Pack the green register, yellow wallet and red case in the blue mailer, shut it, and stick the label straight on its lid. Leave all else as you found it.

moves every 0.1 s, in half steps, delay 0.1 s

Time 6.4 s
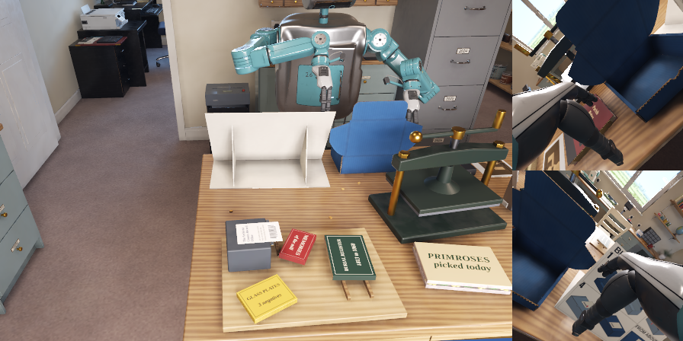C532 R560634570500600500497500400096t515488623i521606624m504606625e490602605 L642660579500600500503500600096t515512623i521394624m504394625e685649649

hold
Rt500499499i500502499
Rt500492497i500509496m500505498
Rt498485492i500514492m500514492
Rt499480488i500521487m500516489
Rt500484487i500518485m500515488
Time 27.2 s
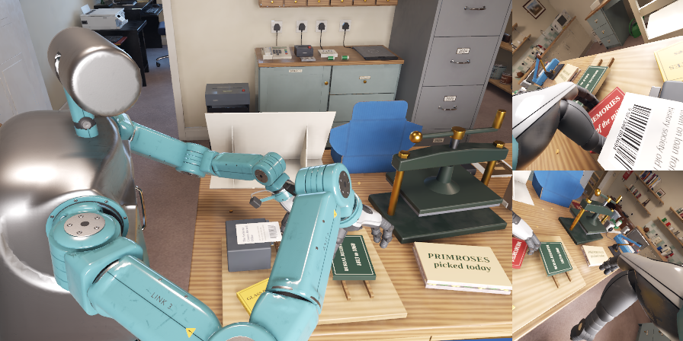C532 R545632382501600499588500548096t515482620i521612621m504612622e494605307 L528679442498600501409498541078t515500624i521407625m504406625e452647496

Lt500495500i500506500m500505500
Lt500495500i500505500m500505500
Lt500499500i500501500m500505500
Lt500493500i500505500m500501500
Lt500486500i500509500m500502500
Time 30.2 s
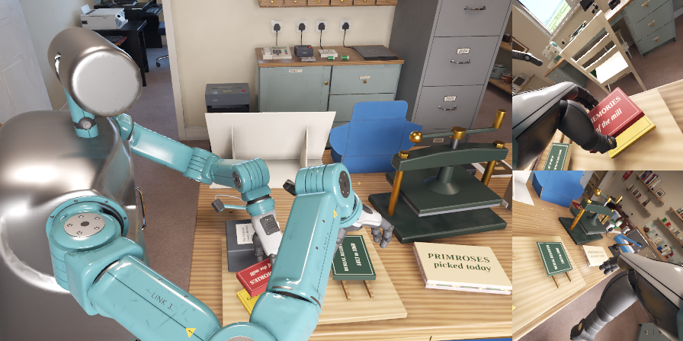C532 R545632382500600499588500548096t515482620i521612621m504612622e494606307 L504665401501600499451502587064t515493624i521414625m504414625e459644481

hold
L500500500498500501500
hold
L501502502t502477498i500516499m500507499
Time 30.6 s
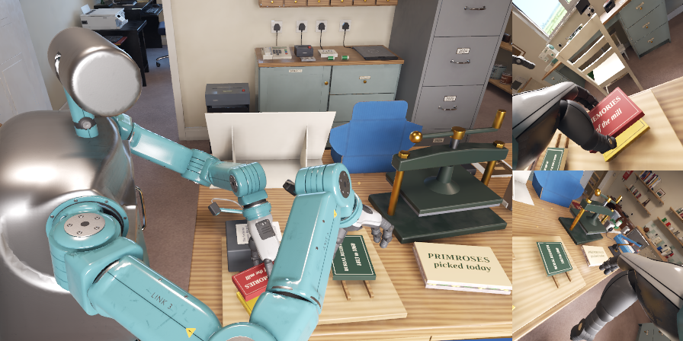C532 R545632382501600499588500548096t515482620i521612621m504612622e494606307 L503667400501600499453502588064t515493624i521414625m504414625e459645481

L502514499t502474497i500517498m500508499
L502528496500498500500i500518498
L501540497
L501546497i499517498
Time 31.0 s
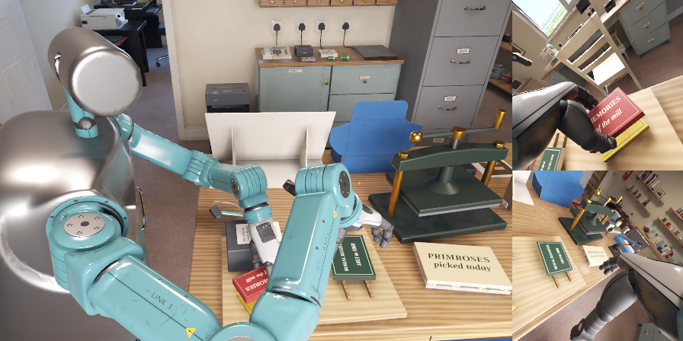C532 R545632382501600499588500548096t515482620i521612621m504612622e494606307 L503670400501600498452502588064t515493624i521415625m504414625e458646481

L500540500t502475498i499516499
L500530500t502482499i500512500m500505500
L500516500t500494500i500504500m500502500
Lt500501500i501500500m500499500
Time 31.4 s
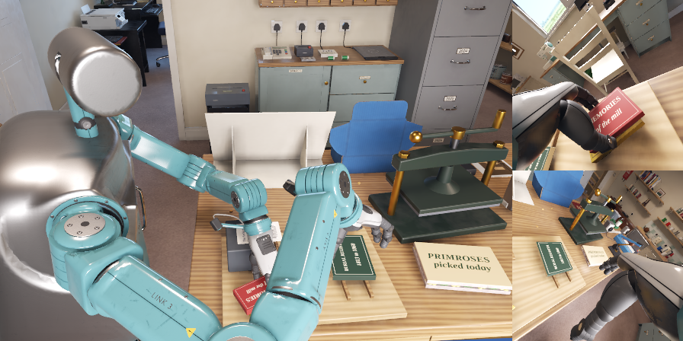C532 R545632382500600499588500548096t515482620i521612621m504612622e494606307 L503678400501600498452502588064t516493624i521414625m504414625e455649480

L500502500t500501500i500499500m500499500
Lt500501500i500499500m500498500
Lt500502500i500498500m500498500
Lt500505500i500494500m500495500
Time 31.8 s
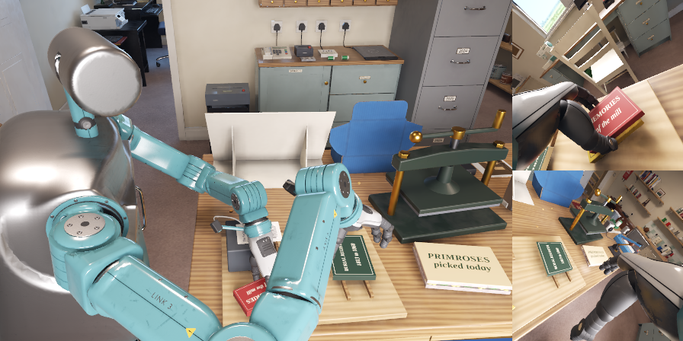C532 R545632382501600499588500548096t515482620i521612621m504612622e494606307 L503679399501600498452502588069t516496624i521412625m504412625e455650480

Lt500510500i500488500m500490500
Lt500513499i500486499m500486500
Lt500510499m500489500
hold
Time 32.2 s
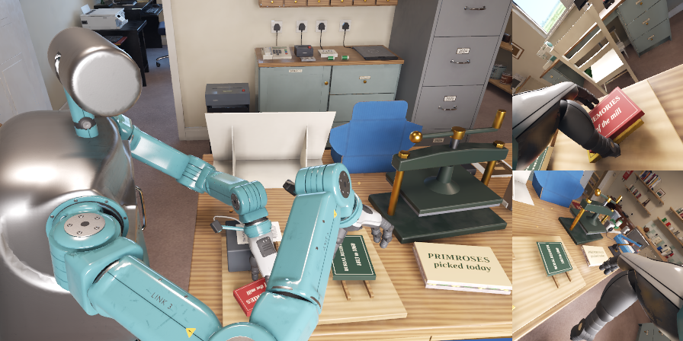C532 R545632382501600499588500548096t515482620i521612621m504612622e494606307 L503679400501600498452502588090t515506624i521400625m504401626e455650480

hold
Li500499500
hold
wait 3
L500506500
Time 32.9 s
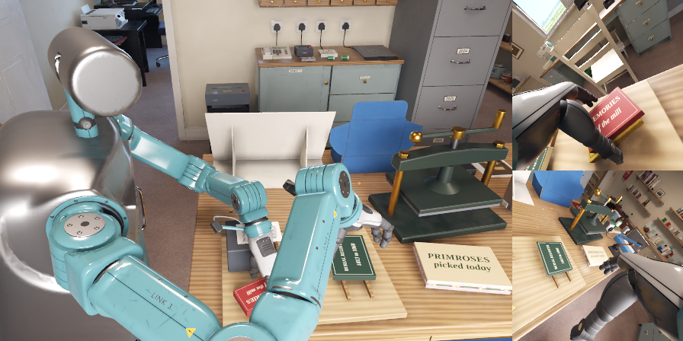C532 R545632382501600499588500548096t515482620i521612621m504612622e494606307 L503679400501600498452502588096t515511623i521395624m504396626e455650480

L500514500
L500518500
L500516500
L500510500
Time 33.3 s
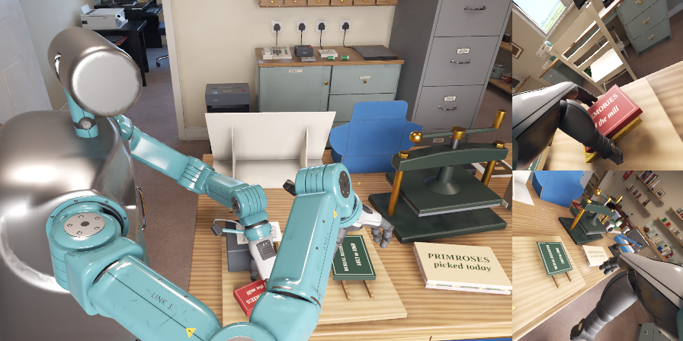C532 R545632382501600499588500548096t515482620i521612621m504612622e494606307 L503681399501600498452502588096t515511623i521395624m504396626e454650480

hold
hold
Lt500499501i500506501m500502500
Lt500493501i500508501m500508500
Lt500488501i500505501m500511500
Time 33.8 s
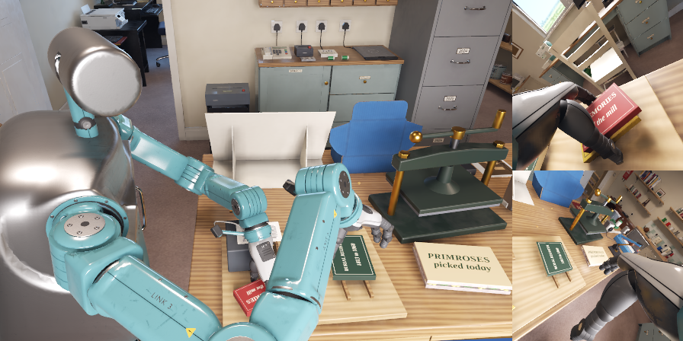C532 R545632382501600499588500548096t515482620i521612621m504612622e494606307 L503682399501600498452502588096t515511623i521397625m504396625e454651480

Lt500493502i500504501m500501500
Lt500487503i499510502m500501500
Lt500477504i499518502m500505500
Lt500476503i499518502
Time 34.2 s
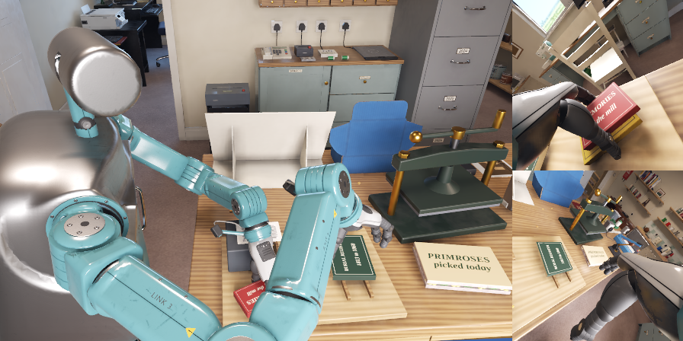C532 R545632382501600499588500548096t515482620i521612621m504612622e494606307 L503682400501600498452502588088t515504625i521402626m504401626e454651480

Lt500476501i500520501m500507500
hold
Lt501477501
hold
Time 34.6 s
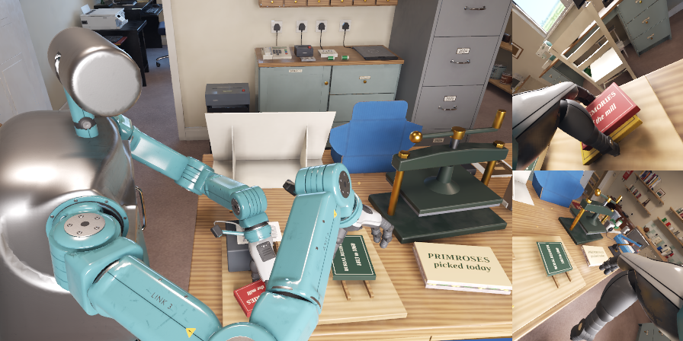C532 R545632382501600499588500548096t515482620i521612621m504612622e494606307 L503682399501600498452502588083t515502625i521404626m504403625e454651480

R501502502 L500498500
R504510512501504502500 L500486500
R507518527501508502500 L500468500
R513532550500516500500 L500442500500498500500
R518544568499522498500 L497424502500494500500
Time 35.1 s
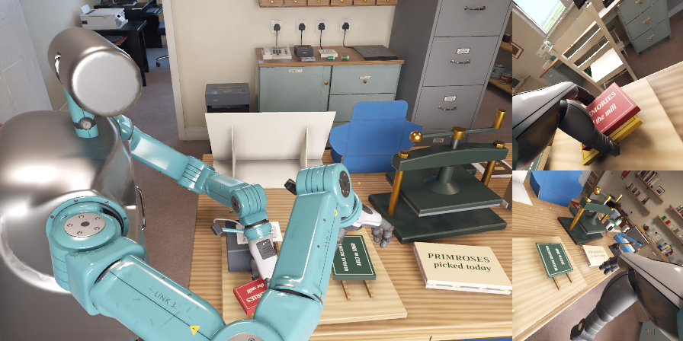C532 R545634385500600500589500545096t515482620i521612621m504612622e496606309 L503679400501600498452502588083t515502625i522404626m504404625e455650480

R520550578501524497500 L497414507500492500500
R522552580502524499500 L496414512501490502500
R520552581502524499500 L491426528501486502500
R520552581499526498500e527518591 L484442547500482500500
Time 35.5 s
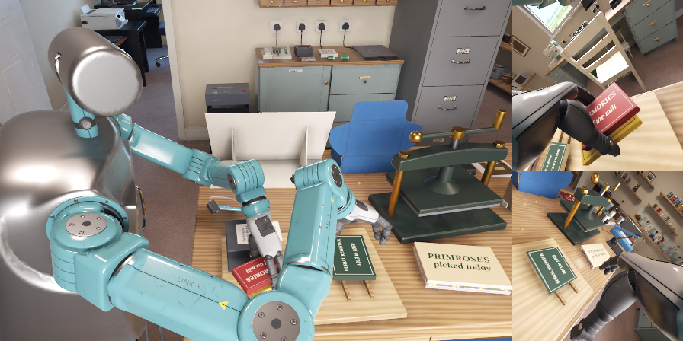C532 R550644400500600500595500530096t515482620i521612621m504612622e504611324 L502663401501600499447502585083t515502625i522404626m504404625e459644481

R520552581499526498500e522516594 L481464574500478500500
R522550580501526497500 L476480592501476502500
R520548574501524497500 L471490603501474502500
R517542566501520497500 L469492607501472502500
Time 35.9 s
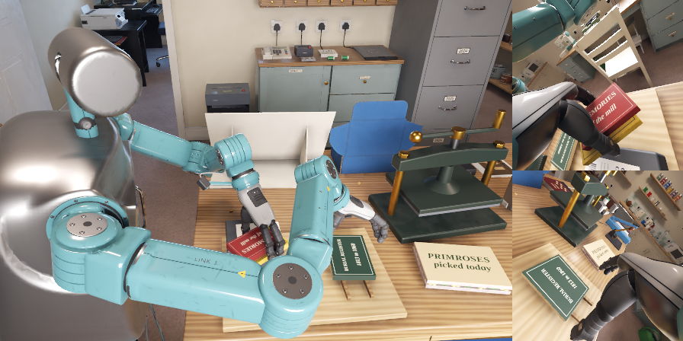C532 R554655417500600500599500511096t515482620i521612621m504612622e509615344 L498654415501600499435501576083t515502625i522404626m504404625e457643491

R511532548501514497500 L469496607501472502500
R506520530502510499500 L469498607501474502500t503477502i499518501
R504508512 L470500608501474502500
R501502504 L470500608501476502500
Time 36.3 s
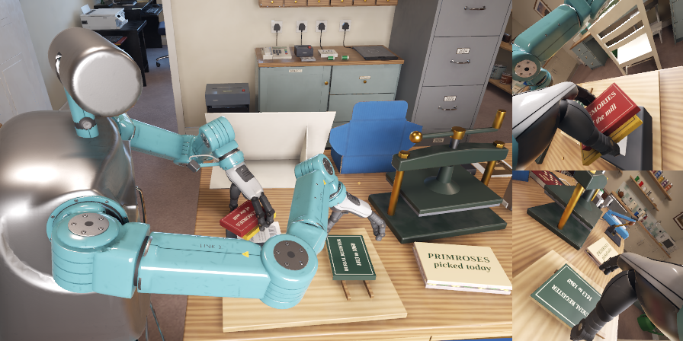C532 R557662428501600500600499499096t515482620i521612621m504612622e509619358 L492653438501600499421501561083t515502625i521404626m504404625e446645507

L469502607501478502500
L469502607501478502500
L469504607501478502500
L469504607501478502500t500477502m500506501
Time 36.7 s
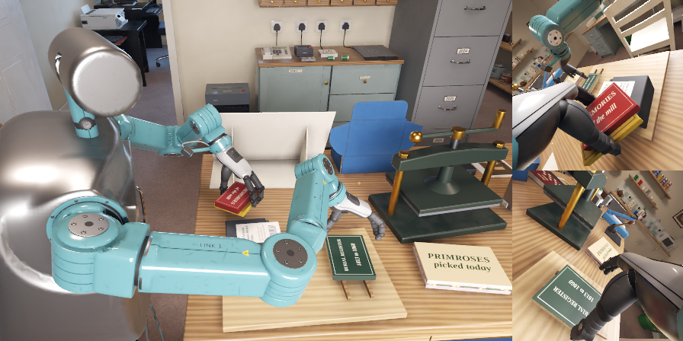C532 R557662428501600500600499499096t515482620i521612621m504612622e509619359 L486653461501600499412501547083t516502626i521404626m504404625e429644523

L471502603501478502500
L475502593501480502500
L480502570501486502500
L486500544500490500500
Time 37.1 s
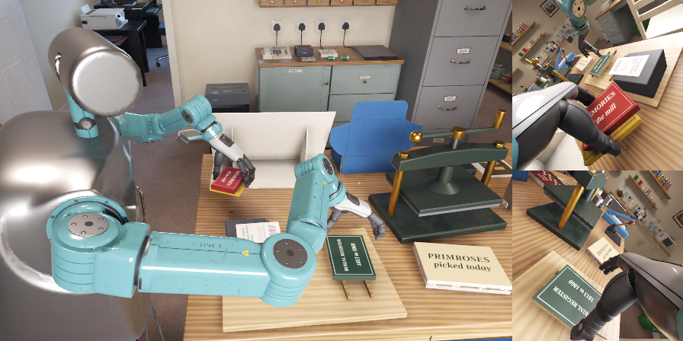C532 R557662428501600500600499499096t515482620i521612621m504612622e509619359 L480654482500600500405500533084t516502626i521404626m504404626e408637534

L495498521
hold
L500500500
hold
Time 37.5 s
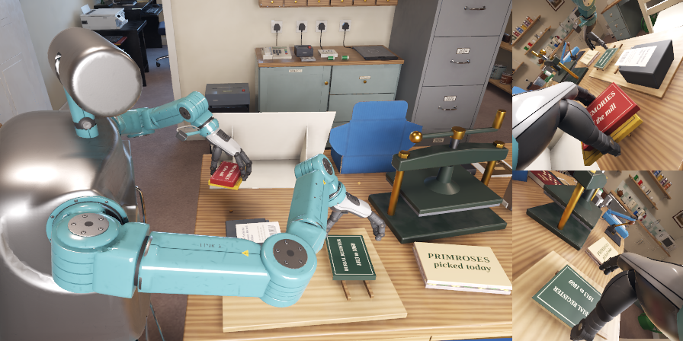C532 R557662428501600500600499499096t515482620i521612621m504612622e509619359 L478654488500600499404500529084t516502626i521404626m504404626e402634536

R500504500
R501524502
R504548502500502500500
R503564501
R501566502e493524505 Lt500478501
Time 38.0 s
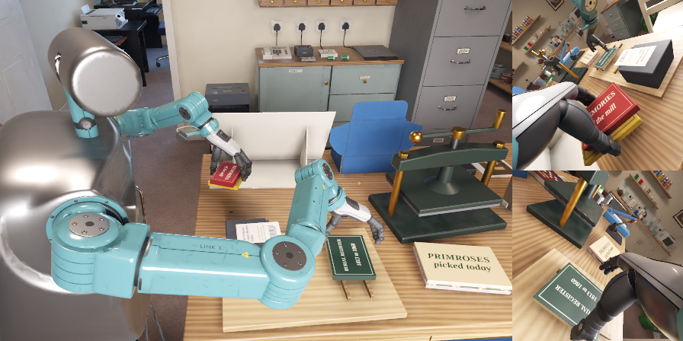C532 R557667429501600500600499498096t515482620i521612621m504612622e508621359 L478654488500600500404500529084t516502626i521404626m504404626e402634536

R500556500 L500498500
R500540500
R500522500
hold
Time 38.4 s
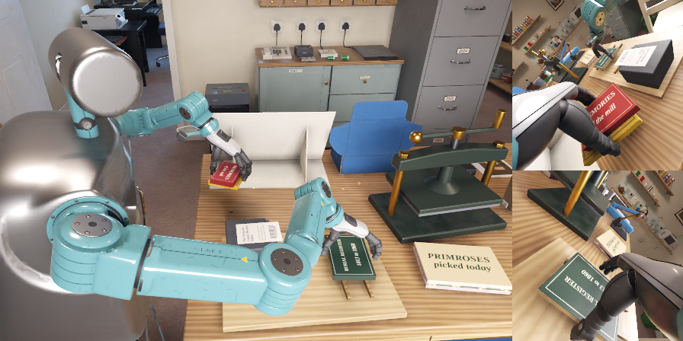C532 R558679429501600500600499498096t515482620i521612621m504612622e507626360 L478654488500600500404500529083t515502625i521405626m504404626e402634536

hold
Rt500502502i500497502m500498502
Rt500507504i500491504m500492503
Rt500507503i500496502m500499500
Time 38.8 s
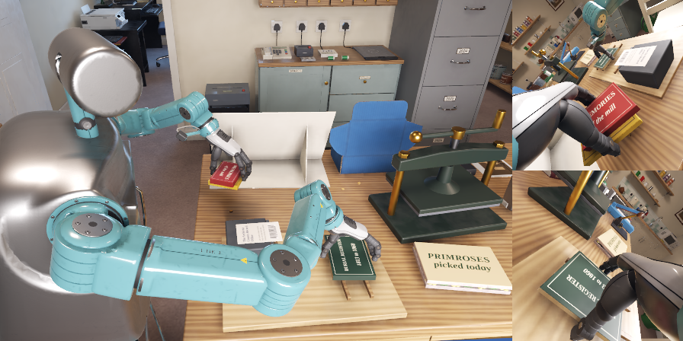C532 R558680429501600500600499498096t515482621i521611622m504611623e506626360 L478654488500600500404500529083t515502625i521405626m504404626e402634536

Rt500507502i500495502m500497501
Rt500511503i500492503m500497501
Rt500517503i500487504m500493502
hold
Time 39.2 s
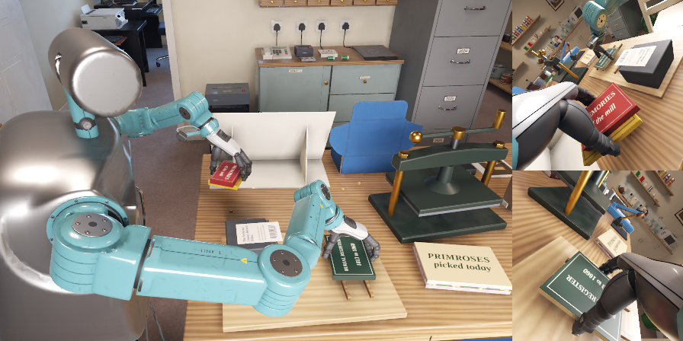C532 R558680429502600500600498498096t515488623i521607624m504606624e506626360 L478654488500600500404500529083t515502625i521405626m504404626e402634536

Rt500518504i499484504m500494501
Ri499485504
Rt501516504i500488503m500495501
Rt501519504i500487504
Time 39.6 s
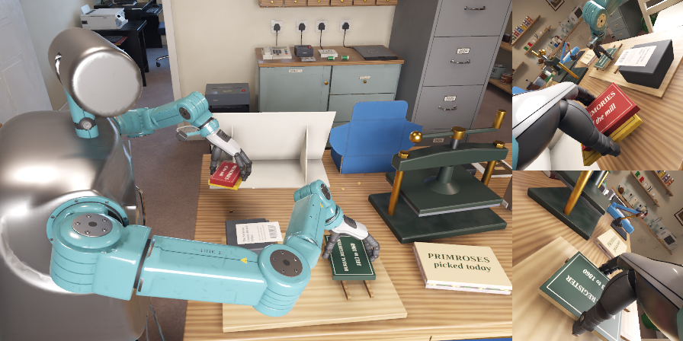C532 R558680429502600500600498498096t515488623i521606624m504605625e506626360 L478654488500600500404500529083t515502625i521405626m504404626e402634536

R500500500
R500486500i499486504
R497468499
R491442497499498496500
R479422495502496492500
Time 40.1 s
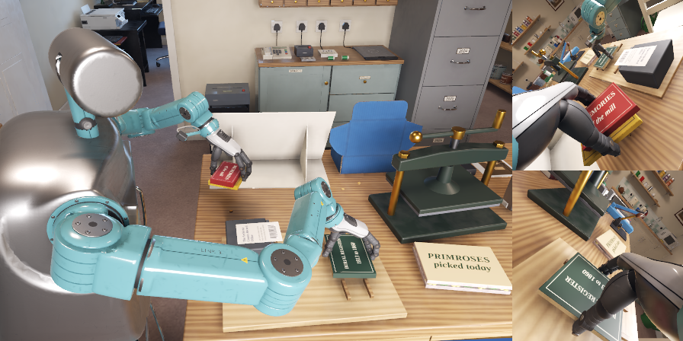C532 R557677429501600500600499498096t515488623i521606624m504605625e507625360 L478654488500600500404500529083t515502625i521405626m504404626e402634536

R470416492502494489500
R459424490501492487500e508470465
R443442484501490484500e504478461
R426462478500488483500e500492458
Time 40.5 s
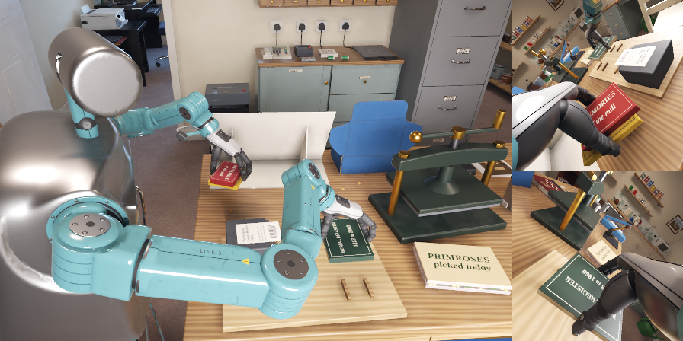C532 R552661427509600501600491502096t515488623i521606624m504605625e509620354 L478654488500600500404500529083t515502625i521405626m504404626e402634536

R411480474501488480500e498504458
R400492472502488479500e494510463
R396498473502486479500e492514471
R397498471501486480500e493516483
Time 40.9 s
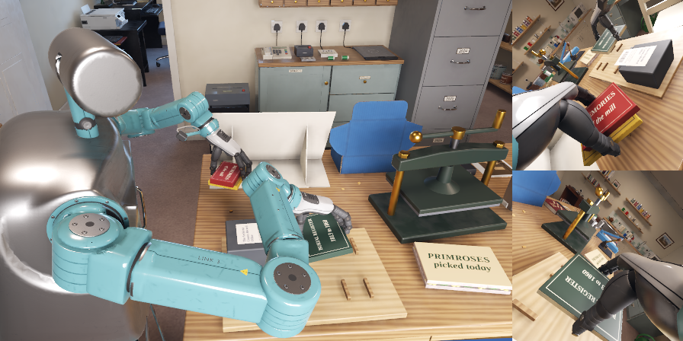C532 R535655422524597504596476511096t515488623i521606624m504605625e508620345 L478654488500600499404500529083t515502625i521405626m504404626e402634536

R403498472501488480500e495516493
R414498474502490482500e498516504
R437500483501492487500e498512508
R459500490500494493500
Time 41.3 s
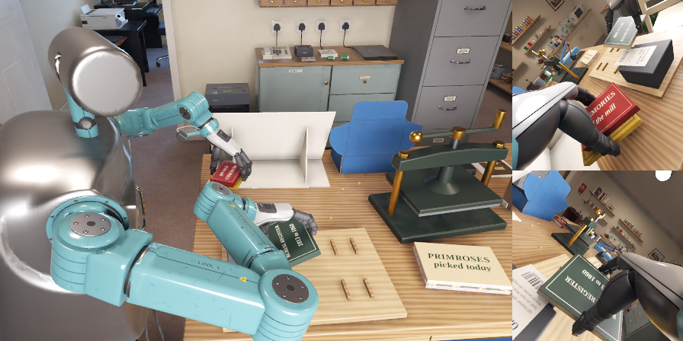C532 R515654417538592509590461519096t515488623i521606624m504605625e507623342 L478654488500600500404500529083t515502625i521405626m504404626e402634536

R481500496
R492500498
hold
hold
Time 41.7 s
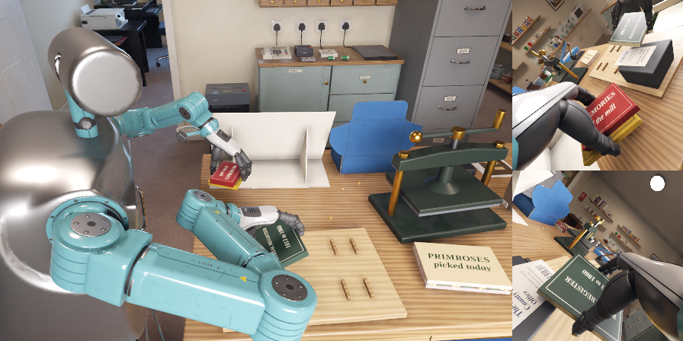C532 R510654415541591510588458521096t515488623i521606624m504605625e507624343 L478654488500600500404500529083t515502625i521405626m504404626e402634536

hold
R500494500 L500492500e499488503
R500484500499500498500e489504495 L500482500e498478501
R498470501e479508490 L498470501502500499500e497468499
R497462499e472502488 L497462499e495460496
